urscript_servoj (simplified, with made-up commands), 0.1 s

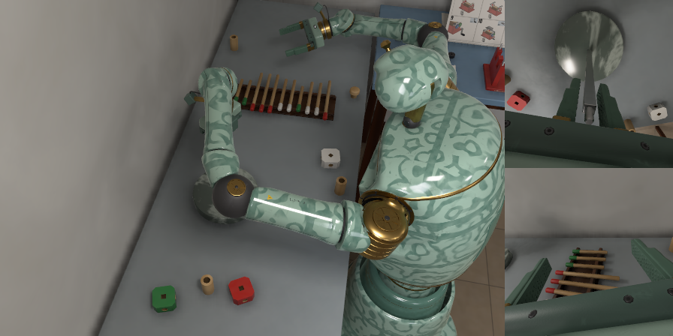R joints 58 80 -49 86 -34 37 -89, 633 -441 191, 79 55 -26, 57 -82 0, 110. L joints 116 23 -83 82 -127 128 3, 572 106 246, 0 0 -100, -21 -98 0, 24. Torso joints 194. Base. Camera 88 863 1232, 29 -56 -77, -89 -45 -1
right: servoj([1.0053, 1.3891, -0.8613, 1.4923, -0.5864, 0.6449, -1.5481])
right: rq_move(0)
left: servoj([2.0254, 0.3987, -1.4511, 1.4261, -2.2227, 2.2348, 0.0456])
left: rq_move(199)
set_torso([0.194])
set_base([0.000, 0.000, 0.0000])

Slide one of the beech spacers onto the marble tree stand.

right: servoj([1.0046, 1.3891, -0.8610, 1.4921, -0.5856, 0.6451, -1.5490])
left: servoj([2.0115, 0.3923, -1.4514, 1.4132, -2.2307, 2.2255, 0.0685])
set_base([0.000, 0.000, 0.0001])
